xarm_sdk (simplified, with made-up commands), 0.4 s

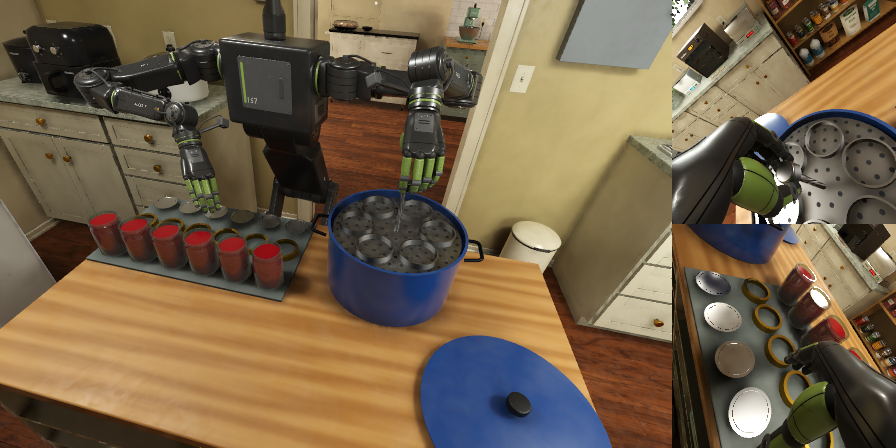R 345 -65 83, -1 0 -100, 68 73 -1, 96, tips 15 -12 123, 21 106 124, 4 106 125, -13 107 122, -28 104 102. L 400 460 270, 0 1 -100, -98 -18 0, 19, tips 17 -29 124, 21 -65 126, 4 -61 125, -12 -57 122, -28 -59 109. Base. Camera 995 482 596, -77 -21 -60, -30 95 5
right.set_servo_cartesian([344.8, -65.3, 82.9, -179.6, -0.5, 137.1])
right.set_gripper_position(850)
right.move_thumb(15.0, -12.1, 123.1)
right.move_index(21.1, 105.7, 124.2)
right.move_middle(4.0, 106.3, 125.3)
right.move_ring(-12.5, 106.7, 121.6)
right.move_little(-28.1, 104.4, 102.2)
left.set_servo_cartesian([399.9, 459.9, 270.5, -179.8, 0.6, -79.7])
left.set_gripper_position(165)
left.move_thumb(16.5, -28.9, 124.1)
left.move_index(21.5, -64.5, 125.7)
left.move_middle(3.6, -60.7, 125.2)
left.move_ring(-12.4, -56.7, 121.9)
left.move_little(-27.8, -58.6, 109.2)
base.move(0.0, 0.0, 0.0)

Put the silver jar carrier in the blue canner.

right.set_servo_cartesian([344.5, -65.2, 83.0, -179.7, -0.5, 137.1])
right.move_ring(-12.6, 106.7, 121.6)
left.set_servo_cartesian([399.5, 461.3, 176.5, -179.5, 1.1, -79.8])
left.set_gripper_position(34)
left.move_thumb(18.8, -54.9, 115.1)
left.move_index(20.1, -45.4, 118.7)
left.move_middle(4.1, -52.7, 121.9)
